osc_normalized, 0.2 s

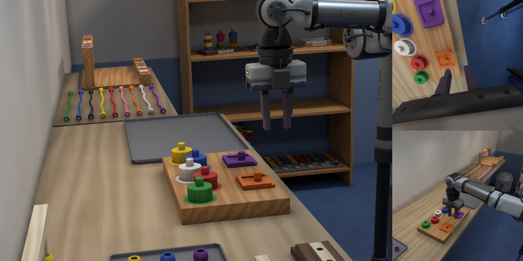R 579 345 159, -1 0 -100, -100 0 1, 31. Base. Camera 920 1574 481, -14 -96 -25, -99 15 -5

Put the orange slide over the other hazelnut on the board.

done
